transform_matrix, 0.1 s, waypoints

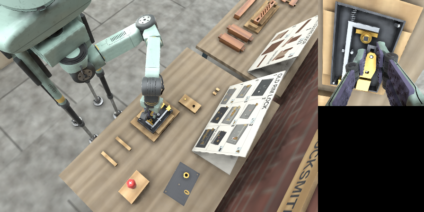R 596 68 49, 0 -1 -100, -97 -23 0, 17. Base. Camera 847 -228 930, -26 36 -90, 78 63 3
matrix: 0.231 -0.973 0.000 0.596 -0.973 -0.231 -0.005 0.068 0.005 0.001 -1.000 0.049; gripper: 0.017
base: 0.000 0.000 0.000

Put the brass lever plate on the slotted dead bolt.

matrix: 0.228 -0.974 0.006 0.596 -0.974 -0.228 -0.006 0.068 0.007 -0.004 -1.000 0.046; gripper: 0.028
base: 0.000 -0.001 -0.001
